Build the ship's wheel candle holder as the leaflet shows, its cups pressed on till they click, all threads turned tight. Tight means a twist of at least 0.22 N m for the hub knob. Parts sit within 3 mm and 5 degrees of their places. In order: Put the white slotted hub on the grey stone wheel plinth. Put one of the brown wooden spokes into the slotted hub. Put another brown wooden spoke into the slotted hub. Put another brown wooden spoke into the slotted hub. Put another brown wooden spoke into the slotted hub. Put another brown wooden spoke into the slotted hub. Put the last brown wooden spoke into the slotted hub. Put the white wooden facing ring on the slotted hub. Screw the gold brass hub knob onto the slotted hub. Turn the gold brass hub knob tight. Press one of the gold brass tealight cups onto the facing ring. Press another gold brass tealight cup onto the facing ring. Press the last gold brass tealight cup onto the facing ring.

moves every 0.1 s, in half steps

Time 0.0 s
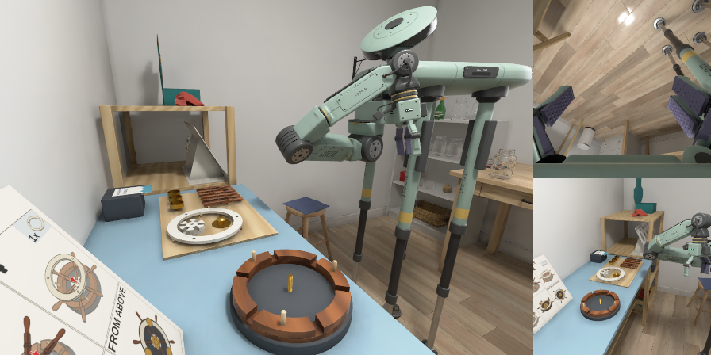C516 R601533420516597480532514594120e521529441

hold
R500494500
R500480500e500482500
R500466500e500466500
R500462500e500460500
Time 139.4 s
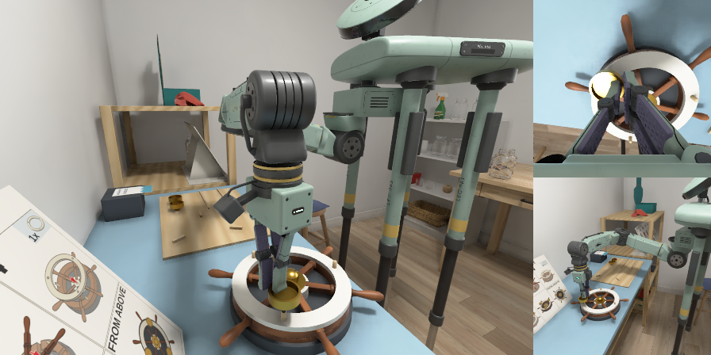C516 R503561325500600500444500583003e483508413

hold
hold
R500506500
R500512498
R500516498
R500514500
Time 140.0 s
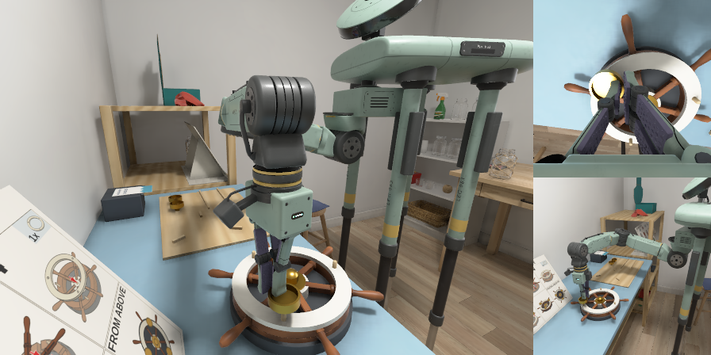C516 R503563325500600500444500583003e482509413

hold
hold
hold
R500510500
R502518500
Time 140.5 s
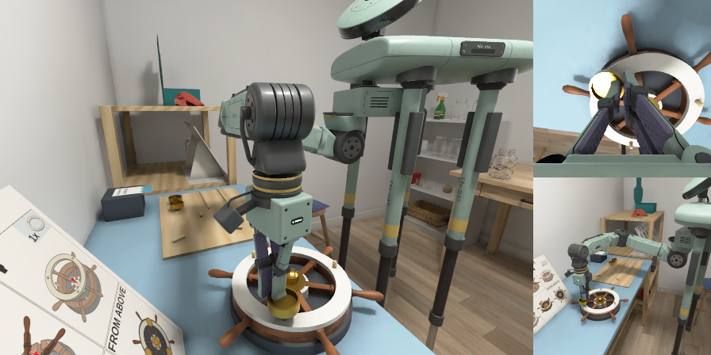C516 R503565325500600499445501583003e482510413

R502524500
R500524502
R500526502
R500532500e498510498
R500534500e499508496
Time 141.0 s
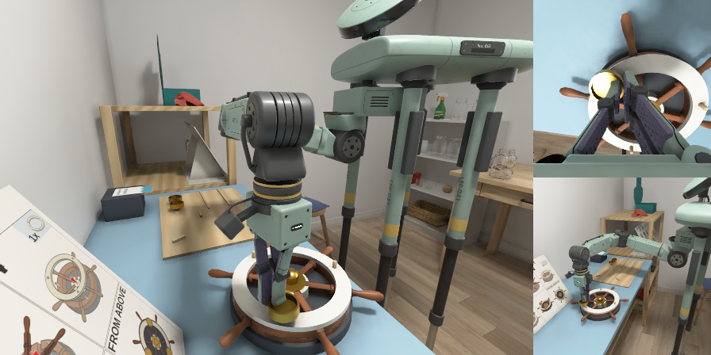C516 R503566325500600498445501583003e482511414

hold
hold
R502522500
R502512500
R500502500
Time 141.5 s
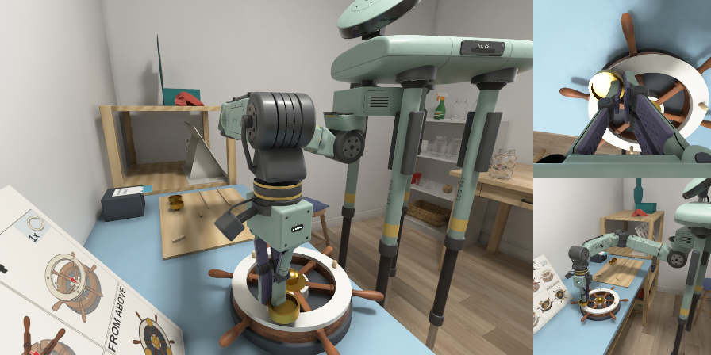C516 R503566325500600499445501583003e482511413

R500496502
R500494502
hold
R500494502
hold
R500494502500500500510
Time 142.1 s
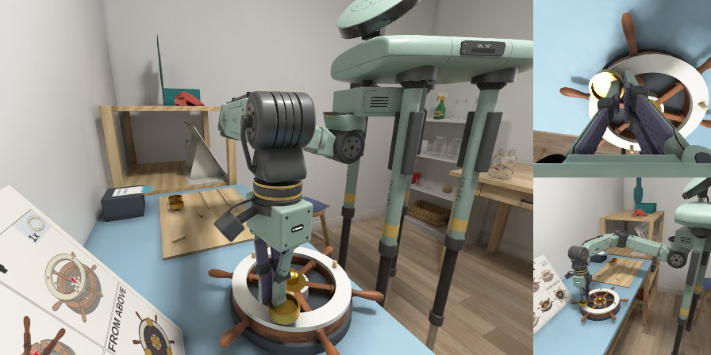C516 R503566325500600499445500583003e482511413

R500494502500500500508
hold
hold
R500498500
R500484500
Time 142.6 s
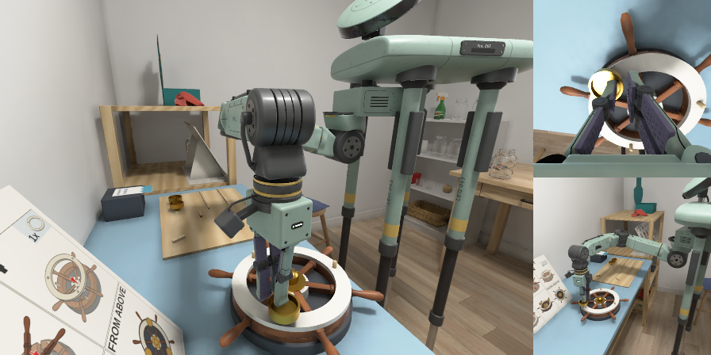C516 R503565325500600500445500583014e482510413

R498464502
R490444515e502468516
R476432535500504500500e496462533
R456442566500508500500e482470565
R438466595502510500500e470484597
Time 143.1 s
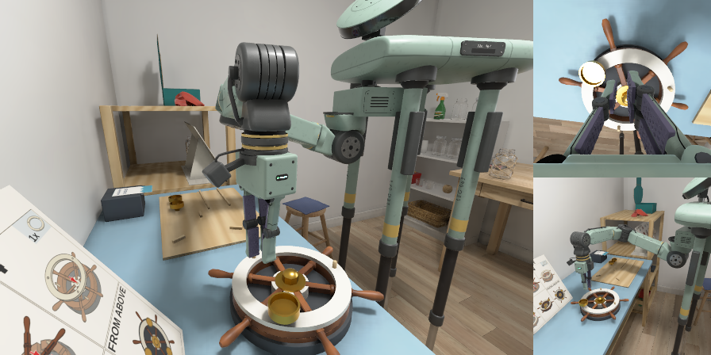C516 R497552335500600499447500585014e481504420

R426488613502510500500e469492617
R424498617502510500500e474500622
R428504614502510498500e481508617
R426506614502512498500e487510619
R426508614502512500500e497510613
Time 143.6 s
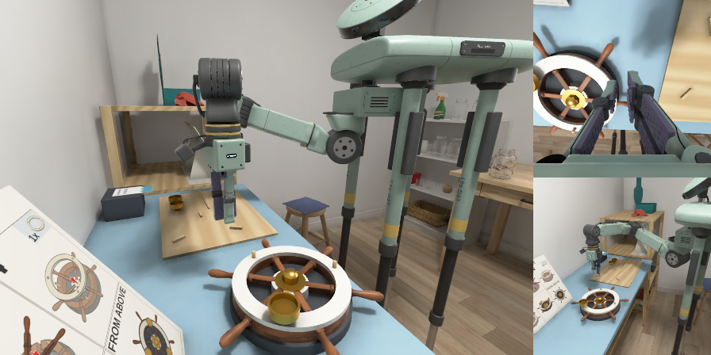C516 R478551364500600499456501590014e475504451

R426508614502510500500e504510610
R426506616502510500500e510514610
R428506612500512500500e515516601
R426506614502512500500e521516596
R426506613502510500500e525512587
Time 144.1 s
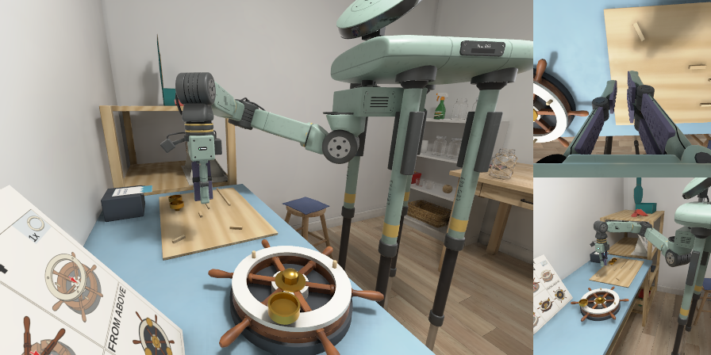C516 R459553394500600499465501594014e478507478

R426506613502510500500e529512583
R426506614502512500500e530514577
R428506612502512500500e529516567
R426506614500512502500e530514561
R426506614500510502500e529510553
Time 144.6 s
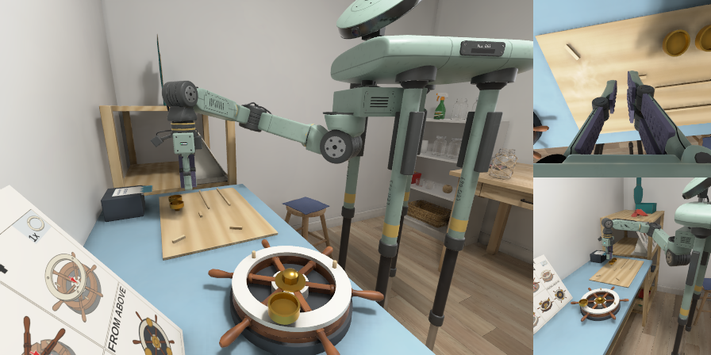C516 R440554423500600499474501597014e485511497

R426506614502510500500e526508543
R426508613502512500500e521508534
R426512613502512502500e518510528
R431518608502510502500e515514524
R438528597500508502500e511518519
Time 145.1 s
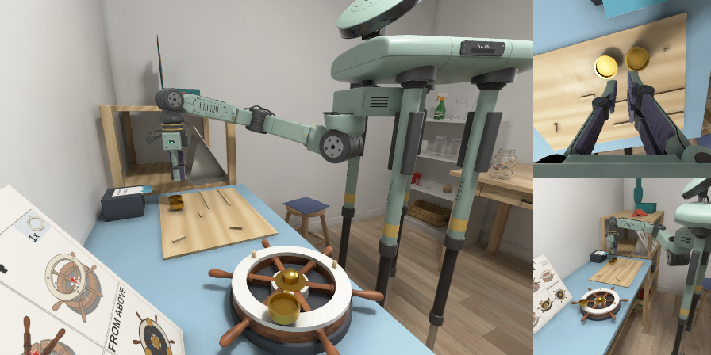C516 R422557451501600500483500599014e491514506

R453542571500508502500e504522512
R470550546e501522508
R485546522
R495534507
R500518498
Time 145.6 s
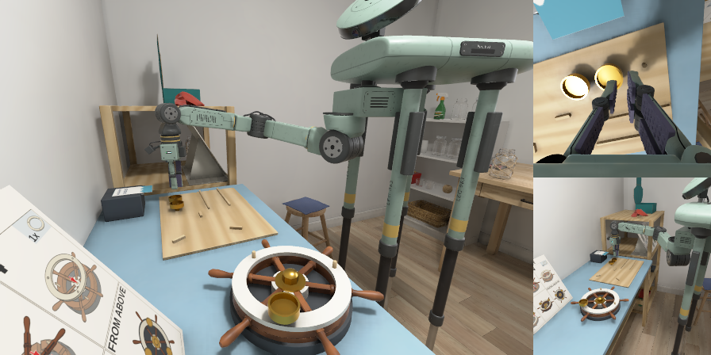C516 R416568460500600500486500599014e491520509

R500508498
hold
hold
R500510500
R500520500
R500528500
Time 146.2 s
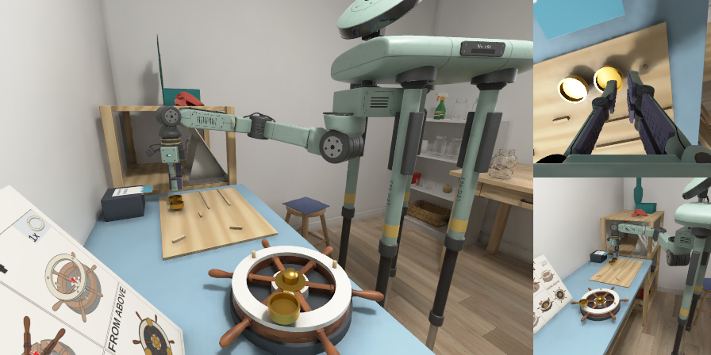C516 R416570460500600500486500599014e491521509

R500530498
R502528500
R502522500
R500510500500502500500
hold
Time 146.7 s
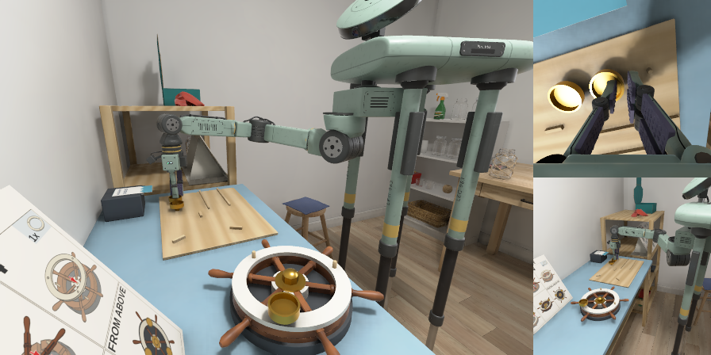C516 R416576460500600500487500599014e491525509

hold
R500500500500500500486
hold
hold
hold
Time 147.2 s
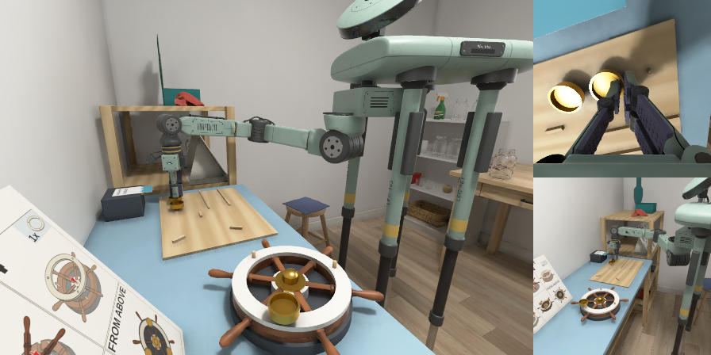C516 R416576460500600500487500599004e491525509

hold
hold
hold
hold
R500484500
R500464500e499474496
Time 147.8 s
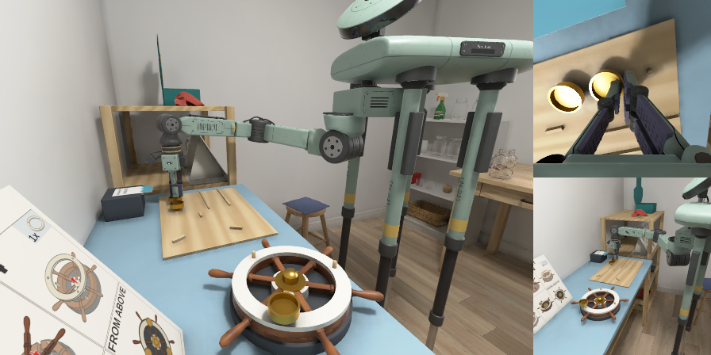C516 R416575460500600500487500599003e491524509

R505438493
R514424482500498500500
R534424453
R555436428500496498500e499466490
R571456408500494498500e496466486
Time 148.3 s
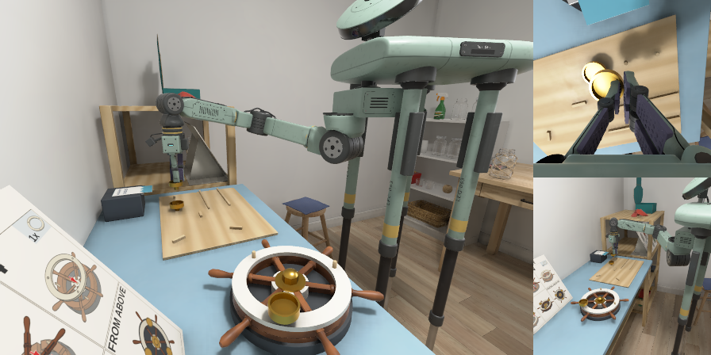C516 R423558451500600500485500599003e491515508

R578472401500494498500
R578486399500494498500
R581490397500494498500e482490472
R580494399500494498500e479486466
R580494399498494498500e476486459
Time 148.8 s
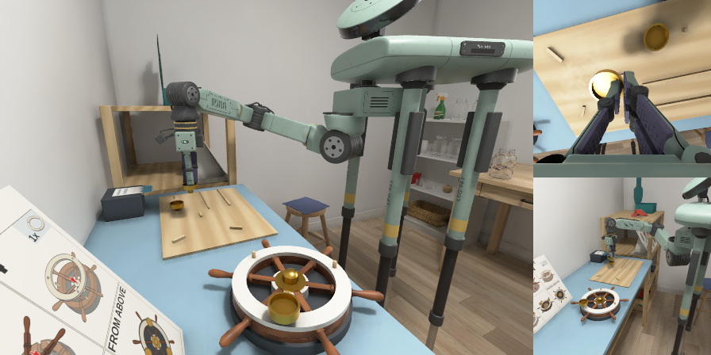C516 R443554426500600501480499598003e488511501

R577494397498494498500e473486451
R577494397500494500500e472484443
R579492397500494500500e472482437
R579492397498494500500e473482429
R579492397498494498500e474482423
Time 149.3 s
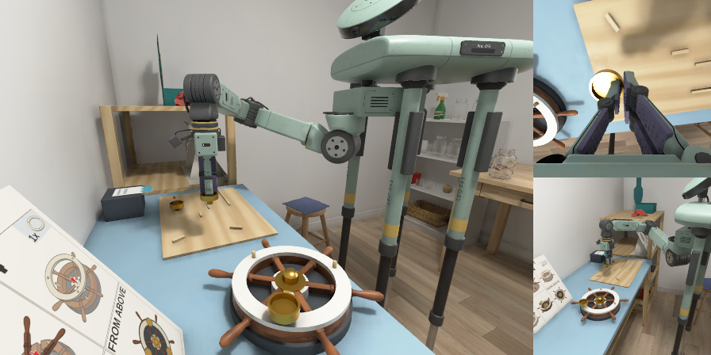C516 R463552399499600501475499597003e481506486

R580494399500494498500e477480416
R580496399500494498500e478484408
R579498397498494500500e483482403
R572506406498496500500e488490409
R566516415498496500500e491496414
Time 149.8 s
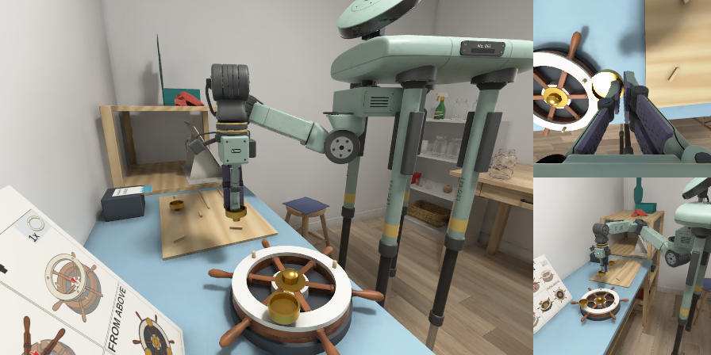C516 R483551373500600501470499595003e476501462

R550532437498496498500e492510437
R531540458e493516461
R516540480e495516478
R505532493
R500518500
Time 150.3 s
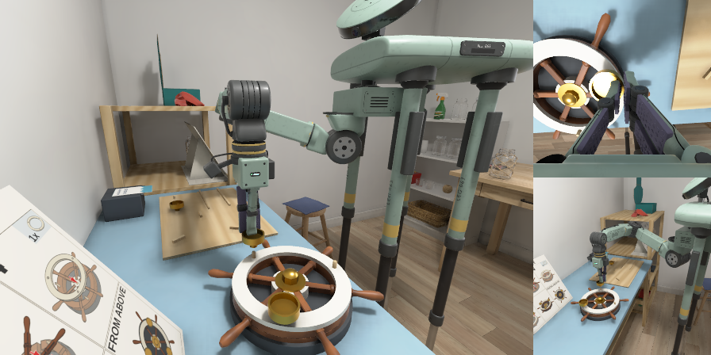C516 R491560363500600500468500595003e475504452

R500506500500500500500
R500500500
hold
hold
R500504500
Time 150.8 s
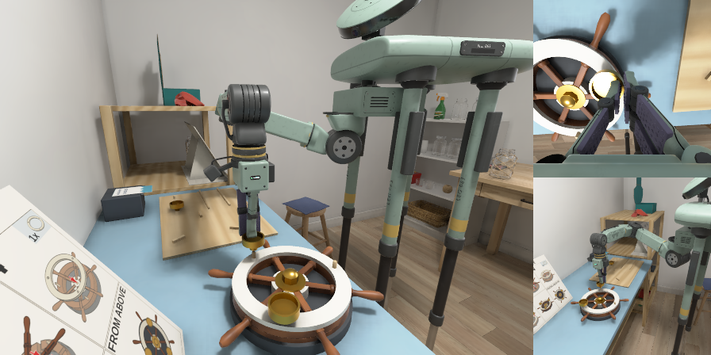C516 R491561363500600500468500595003e474505452

R502510500
R502514500
R500512500
hold
R500504500
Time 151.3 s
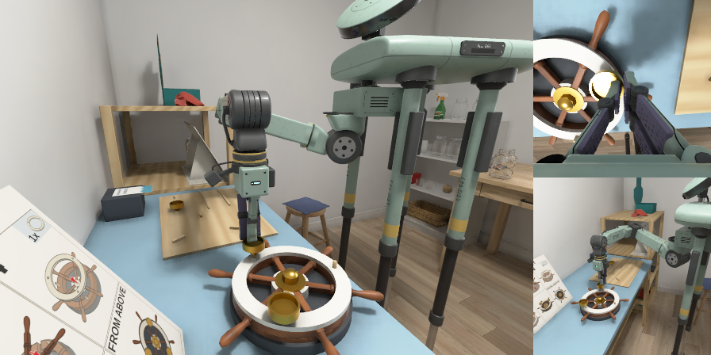C516 R491564363500600500468500595003e474506452

hold
hold
R500508500
R500518500
R500524500
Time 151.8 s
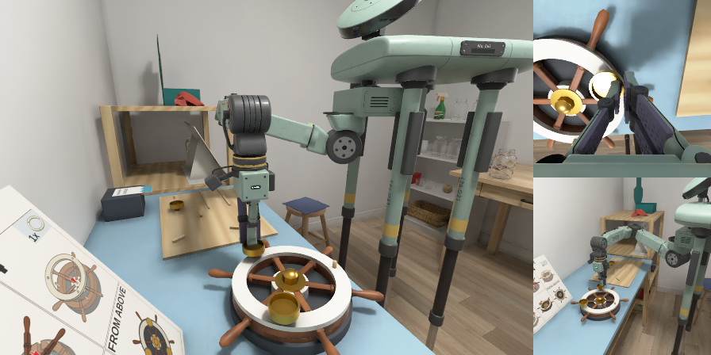C516 R491566363500600500468500595003e474507452

R500524500
R500528500
R500534500e498510498
hold
R500532500
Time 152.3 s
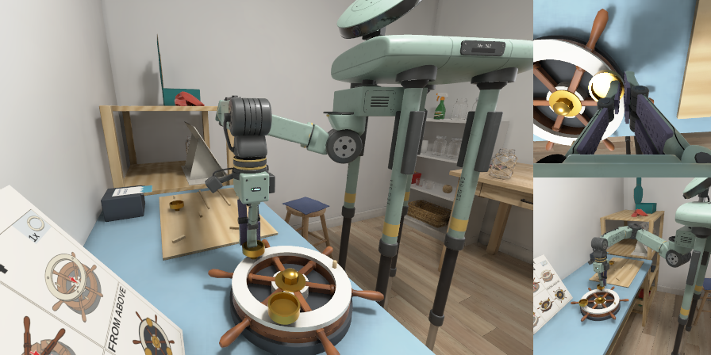C516 R491567364500600499468501595004e474507452

hold
hold
R500520500
R500512500
R500502500
R502494500
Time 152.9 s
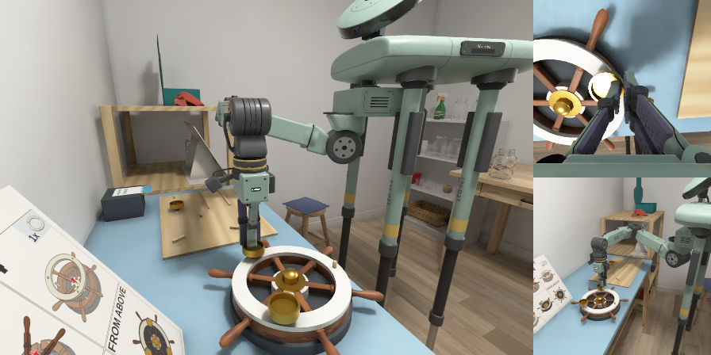C516 R491567363500600500468500595003e474508452

hold
R500494500
hold
hold
R500494500500500500510
R500494500500500500508
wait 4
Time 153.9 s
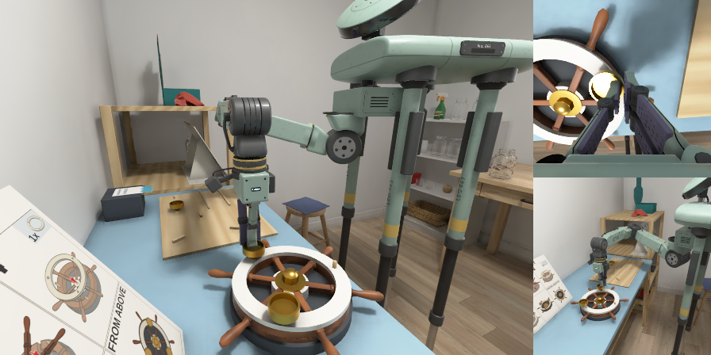C516 R491566363500600500468500595006e474508452

hold
hold
R500494500
R500480500
R497458506e507476507
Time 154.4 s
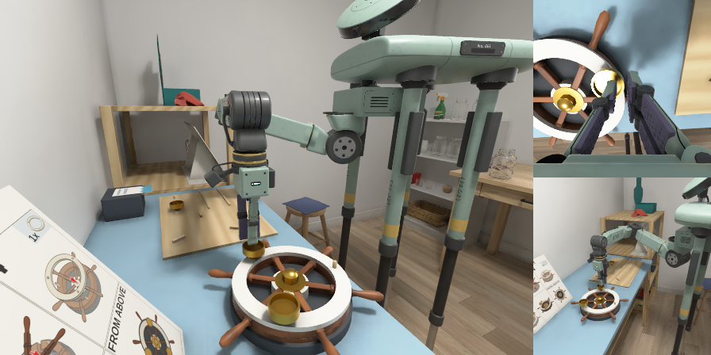C516 R491563363500600500468500595014e474507452

R488438516e510468517
R468436536500502500500e509474539
R446454566500504500500e509488569
R427476588500506500500e510500591
R420492595502506500500e512512593
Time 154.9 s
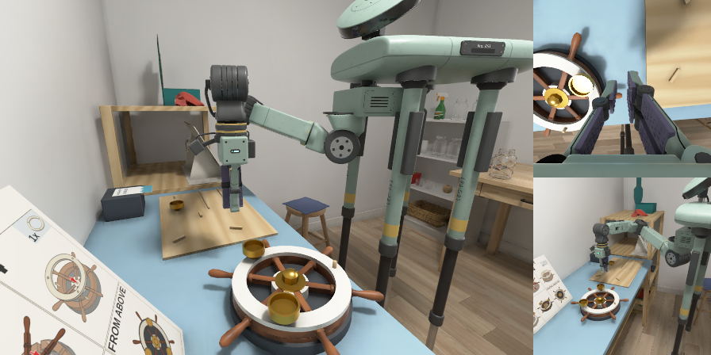C516 R479551378500600499471501596014e476502466

R420502595502506500500e516516589
R420506595500508500500e519518584
R418508599500508500500e520520580
R418508597502506500500e521520572
R420508595502506500500e525514565
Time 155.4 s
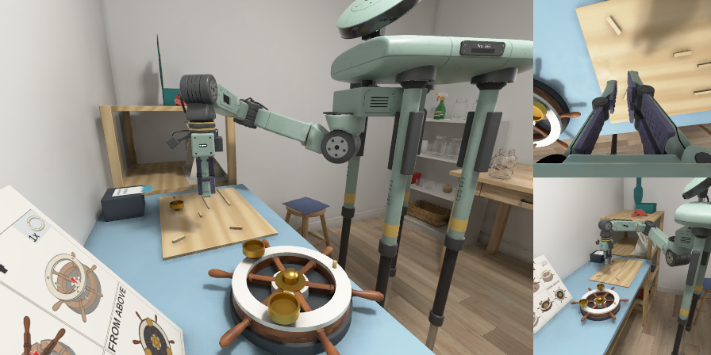C516 R458553403501600500477501597014e481507487

R422508595502506500500e523514555
R418508599500508502500e525516555
R418508595500506502500e522516546
R420510595500506502500e519514536
R420512595502506502500e516512528
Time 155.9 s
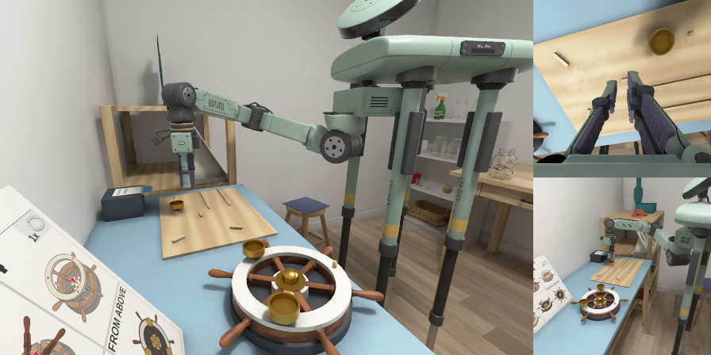C516 R437555428500600499483501598014e487511500

R425518590502506502500e513514524
R432526581500506500500e509518519
R446538564e504518512
R462548545502504502500e501526510
R479546521e501526508
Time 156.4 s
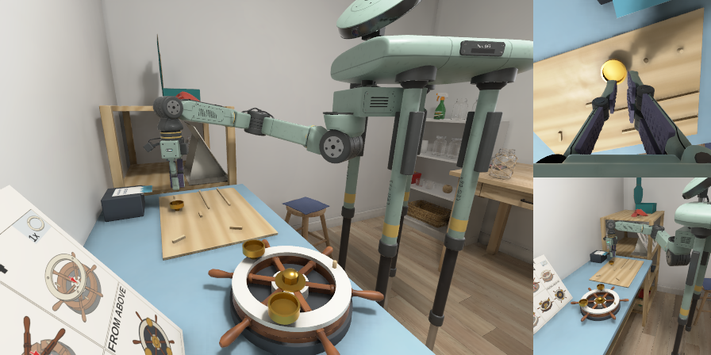C516 R423564445501600500487500599014e489516505

R493538507e503518508
R498526502
hold
hold
hold
R500510498
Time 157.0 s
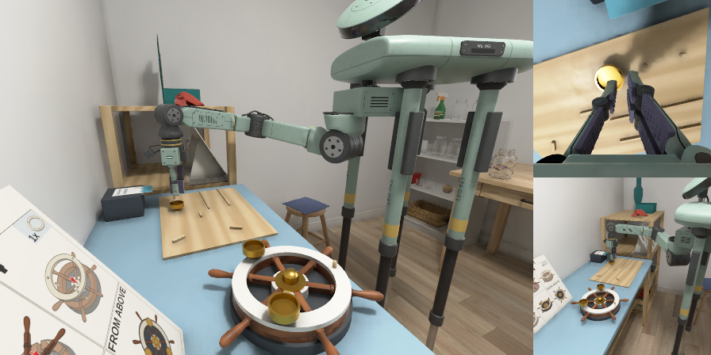C516 R423568446500600500487500599014e489519505

R500520500
R500530500
R500530502
R502528500
R500520500
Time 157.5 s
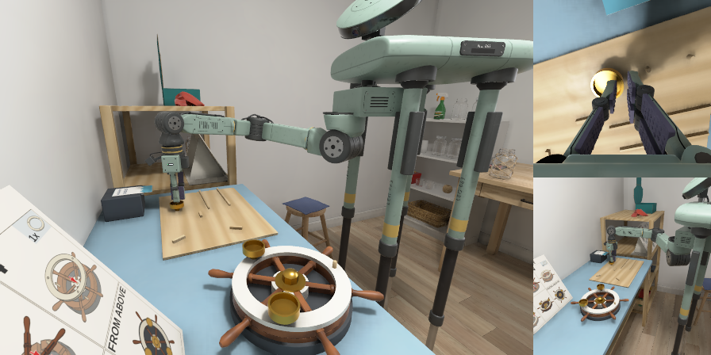C516 R423575446500600500487500599014e489523506

R500512500
hold
hold
R500500500498500500486
hold
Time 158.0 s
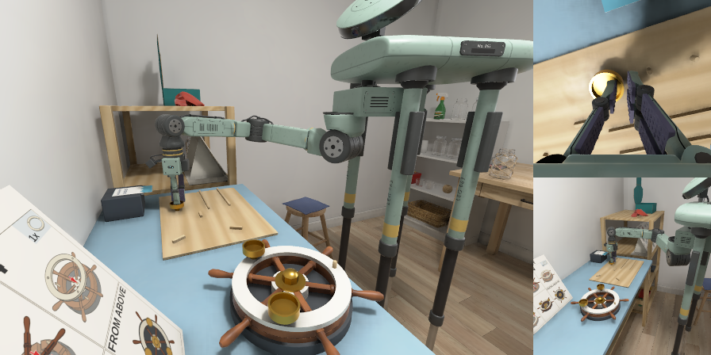C516 R423576446500600500487500599012e489524506

hold
hold
hold
hold
hold
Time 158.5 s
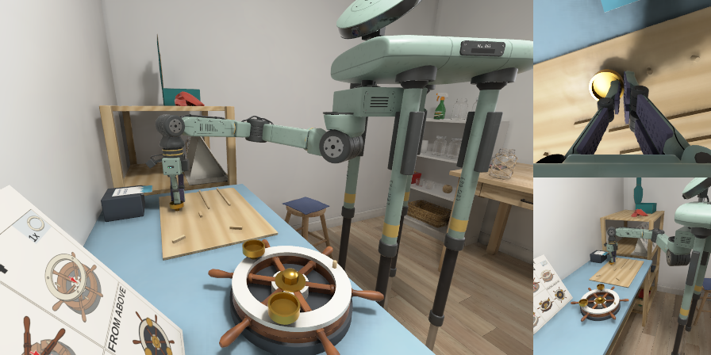C516 R423576446500600500487500599003e489524507

hold
R500484500
R502464498e499474496
R507436493500498500500e499460492
R520420483e501456492
R547422460500494500500e503460494
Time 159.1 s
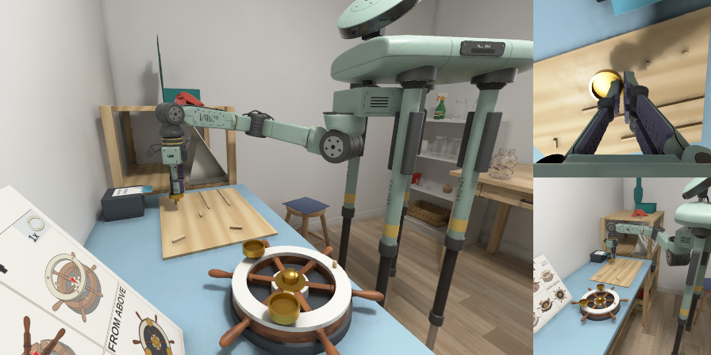C516 R424565444500600500486500599003e490517506

R574436436500490500500e503468496
R593458421502488498500e499474490
R596476419500488498500e494480485
R600488414500488498500e489488481
R602492412500488498500e484488474
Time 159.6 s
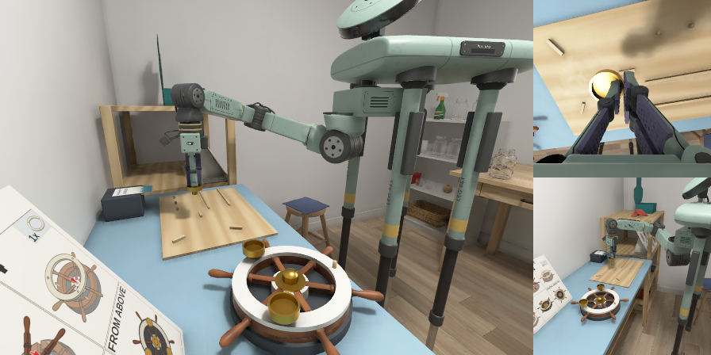C516 R447555425499600500476499597003e489511503

R602492414500488498500e481486466
R602494414498488498500e478486458
R603494412498488498500e475484451
R602494412500488498500e472480439
R600494414500488498500e473478431
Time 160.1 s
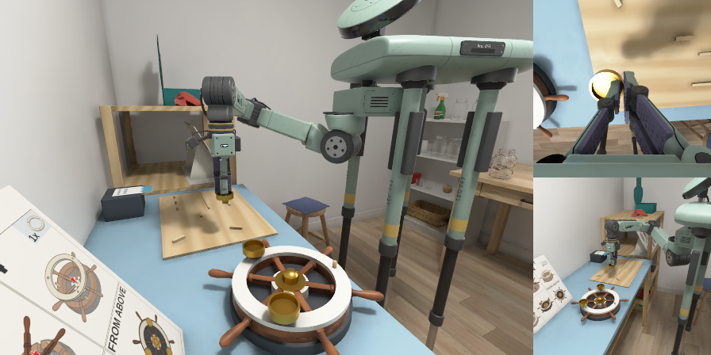C516 R473553403499600501466499594003e483506491

R602494412498488498500e474478423
R602494414498488498500e477476414
R600494414500486498500e479474404
R602494412500486498500e482476395
R600494414498488498500e490476392
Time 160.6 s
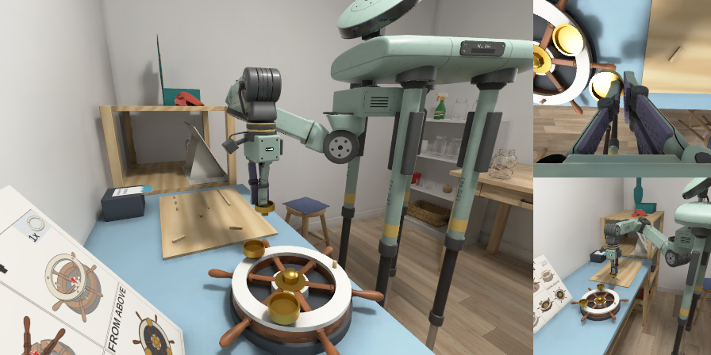C516 R499551381500600501456499590003e478499468

R602496412498488498500e486504379
R598498415498488498500e492514374
R592506419500488498500
R585516426498490500500
R565530445498492500500
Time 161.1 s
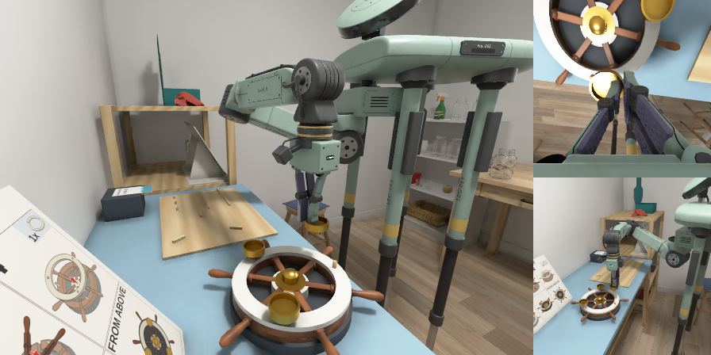C516 R523552360500600501446499584003e478499437

R543542462
R522542481e503512473
R507534493e499508492
R500516500
hold
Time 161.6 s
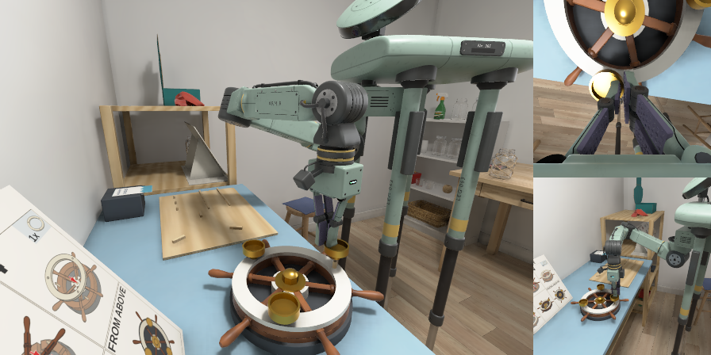C516 R529561355500600500445500584003e478502430

R500500500500498500500
hold
hold
R500506500
R502512500
